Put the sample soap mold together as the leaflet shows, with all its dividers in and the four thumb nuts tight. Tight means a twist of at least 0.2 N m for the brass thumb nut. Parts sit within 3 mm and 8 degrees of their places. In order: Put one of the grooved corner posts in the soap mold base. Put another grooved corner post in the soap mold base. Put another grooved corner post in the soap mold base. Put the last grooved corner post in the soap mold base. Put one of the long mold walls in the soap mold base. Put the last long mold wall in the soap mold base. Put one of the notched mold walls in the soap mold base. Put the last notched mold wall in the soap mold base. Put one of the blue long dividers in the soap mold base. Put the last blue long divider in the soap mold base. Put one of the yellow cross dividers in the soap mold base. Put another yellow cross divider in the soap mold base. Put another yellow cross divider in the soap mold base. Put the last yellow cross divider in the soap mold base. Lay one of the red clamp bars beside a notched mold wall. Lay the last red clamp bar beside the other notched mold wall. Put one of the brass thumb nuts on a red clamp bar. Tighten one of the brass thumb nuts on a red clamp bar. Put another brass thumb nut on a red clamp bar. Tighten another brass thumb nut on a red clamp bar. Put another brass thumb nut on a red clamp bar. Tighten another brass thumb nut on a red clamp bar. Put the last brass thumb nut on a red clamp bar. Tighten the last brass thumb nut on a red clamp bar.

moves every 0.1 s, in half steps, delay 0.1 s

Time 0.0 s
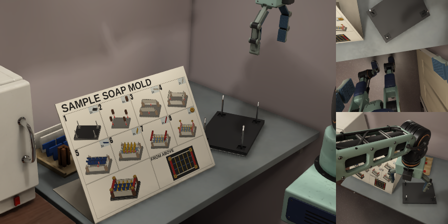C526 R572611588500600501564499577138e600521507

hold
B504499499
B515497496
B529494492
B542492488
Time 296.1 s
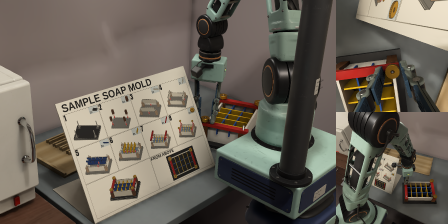C526 R534672606500600500402500521030e564530566

hold
hold
R500500500500500500492
hold
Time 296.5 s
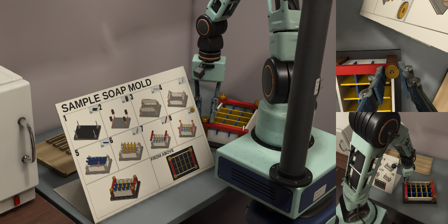C526 R534672606500600501401500516026e564530566

hold
R500500500500528500500
R500500500500558500500
R500500500500580500500
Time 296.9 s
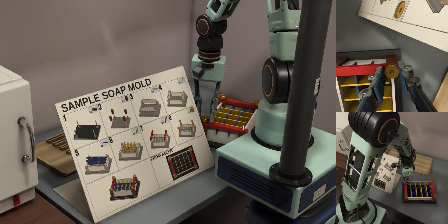C526 R534672606500600501403500524026e564530565

R500500500500596500500
R500500500500602500500
R500500500500604500500
R501500498500602500500
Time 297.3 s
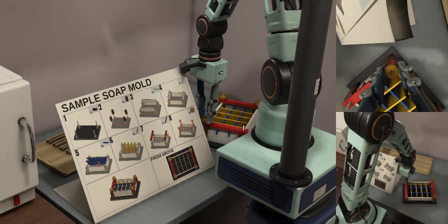C526 R534672606500600501441499581026e559529563

R501500498500604500500
R501500498500604500500
R501500498500604500500
R501500498500604500500
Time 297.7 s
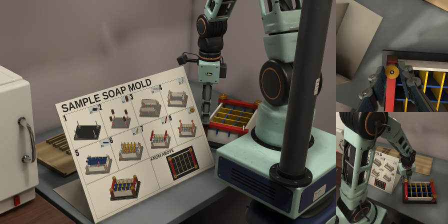C526 R534672606500600501516499599026e555529561

R501500498498602499500
R501500498498606499500
R501500498500604500500
R501500498500604500500
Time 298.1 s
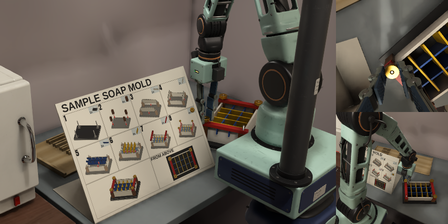C526 R534672606500600501582500557026e550529559

R501500498500600500500
R501500498500586500500
R501500498500566500515
R500500500500536500507
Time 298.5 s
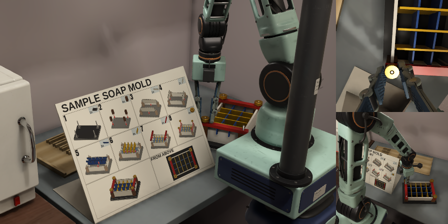C526 R534672606500600501599500486026e545530557

R500500500500512500500
hold
R500500500500496500500
R500500500500472500500
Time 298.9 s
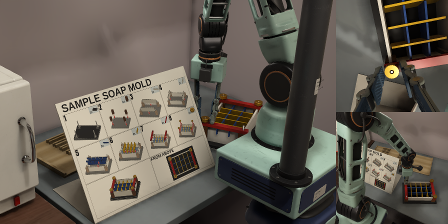C526 R534672606500600501595500470033e544530556

R500500500500446500500
R500500500500422500500
R500500500500404500500
R500500500500398500500
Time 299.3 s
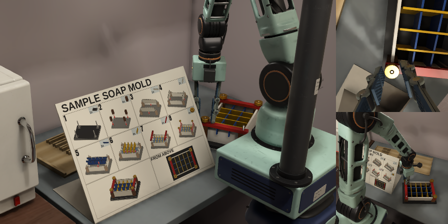C526 R534672606500600501600500507033e546530557

R500500500500396500500
R500500500500396500500
R500500500500396500500
R500500500500396500500e516500508
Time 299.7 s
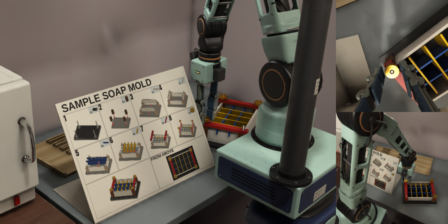C526 R534672606500600501565500576033e552529560

R500500500500396500500
R500500500500396500500
R500500500500396500500
R500500500500398500500
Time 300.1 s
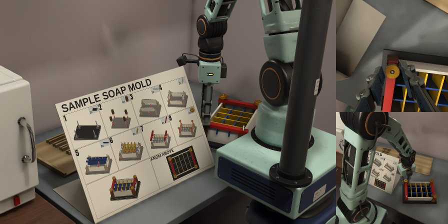C526 R534672606500600501490499599033e556529562

R500500500500396500500
R500500500500396500500
R500500500500398500500
R500500500500414500500
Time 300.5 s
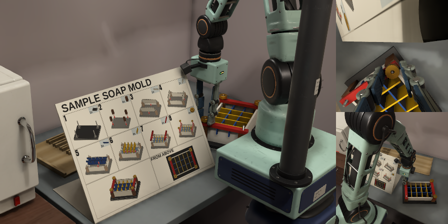C526 R534672606500600501422499562033e561529564

R500500500500434500482
R500500500500464500500
hold
hold
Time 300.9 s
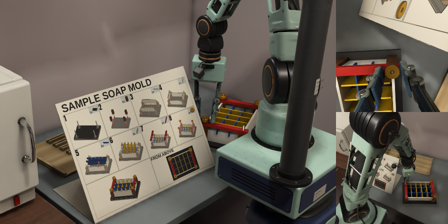C526 R534672606500600501401500517033e565530566

R500500500500500500500
hold
hold
hold
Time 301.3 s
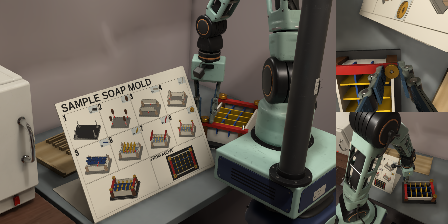C526 R534672606500600501401500516026e565530566

hold
hold
R500500500500524500500
R500500500500550500500
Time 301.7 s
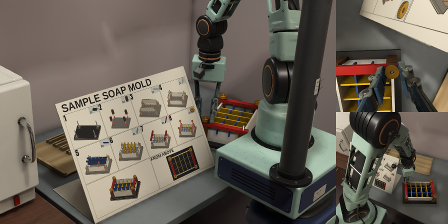C526 R534672606500600501402500519025e565530566

R500500500500572500500
R500500500500588500500
R500500500500592500500
R500500500500592500500
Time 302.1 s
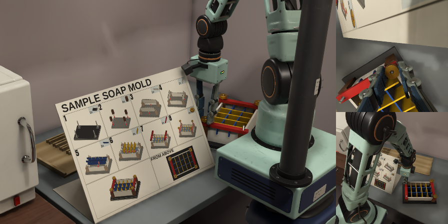C526 R534672606500600501428499570025e561529564

R501500498500594500500
R501500498500594500500
R501500498500594500500
R501500498500592500500
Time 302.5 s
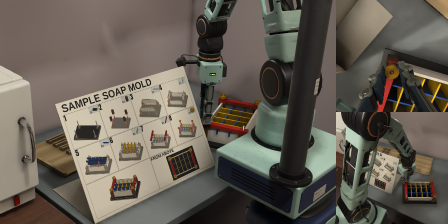C526 R534672606500600501493499600025e557529562

R501500498500578500500
R501500498500564500500
R501500498500558500500
R501500498500556500500
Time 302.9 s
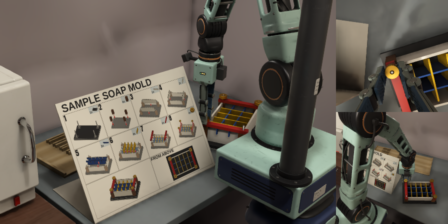C526 R534672606500600501547499588025e553529561

R501500498500558500500
R501500498500558500500
R501500498500558500500
R501500498500556500500
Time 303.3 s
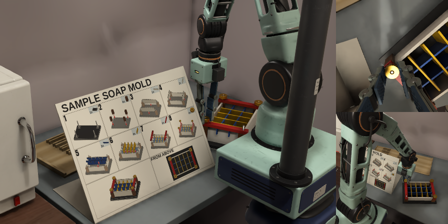C526 R534672606500600501580500560025e550529559

R500500500500500500500
hold
hold
hold
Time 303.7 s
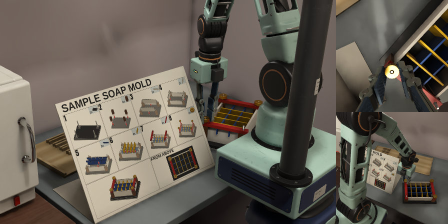C526 R534672606500600501584500555025e550529559

hold
R499500502500504500500
R499498502500528500500
R499496502500552500500
R499496502500540500500
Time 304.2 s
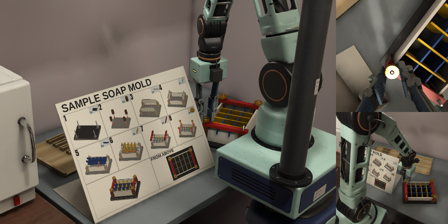C526 R534672606500600501591500542025e549529559

hold
hold
R500496500500502500500
hold
R501496498500514500500
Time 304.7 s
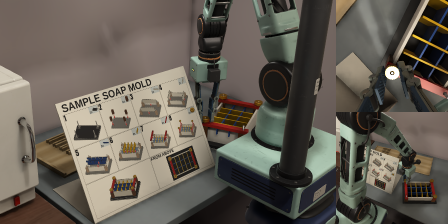C526 R534672606500600501595500532024e548530558

R501496498500534500500
R501496498500538500500
hold
hold
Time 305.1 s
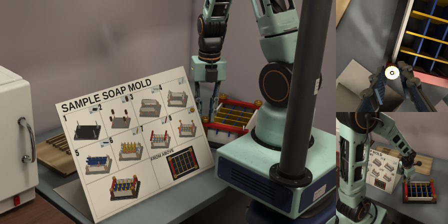C526 R534672606500600501599500513025e547530558

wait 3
R501492498
R501492498500502500500
hold
hold
R501490498500524500500
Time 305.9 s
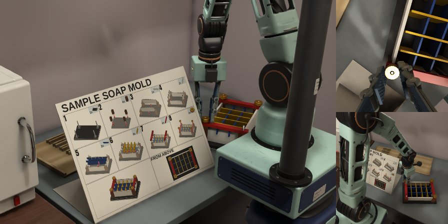C526 R534672606500600501599500512024e547530558

R501490498500544500500
R501492498500532500500
R501492498498514499500
hold
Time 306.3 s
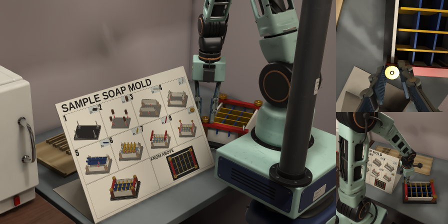C526 R534672606500600501600500493025e546530557

hold
R501500498500500500500
hold
hold
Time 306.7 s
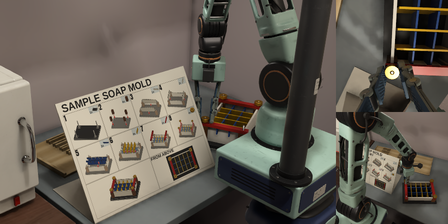C526 R534672606500600500600500492025e545530557

hold
R501498498500500500515
R501498498500500500511
hold
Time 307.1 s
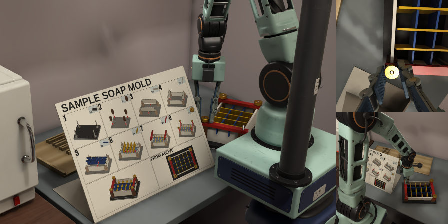C526 R534672606500600500600500492028e545530557

R500500500
R499500502
R499484502
R501464503500500500506
